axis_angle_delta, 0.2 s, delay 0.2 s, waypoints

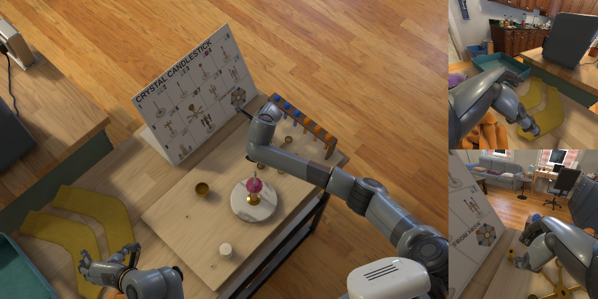R 772 -190 889, 45 13 -88, 28 -96 0, 36, tips 17 20 123, 26 73 125, 6 73 125, -13 40 66. L 540 421 1017, 67 -19 -71, -27 -96 0, 96, tips 17 13 122, 29 -106 123, 6 -107 125, -18 -107 121. Camera 68 270 2229, 43 -20 -88, -48 -88 -4

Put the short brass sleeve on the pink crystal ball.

right position: 0.9 -0.4 -0.4; rotation: 0.01 -0.16 -0.99 3.3; gripper: 3.6; thumb: 0.0 -0.1 0.0; index: 0.0 -0.1 0.0; middle: 0.0 0.0 0.0; ring: 0.0 0.0 0.0
left position: 0.0 0.0 0.0; rotation: -0.60 -0.17 -0.78 0.1
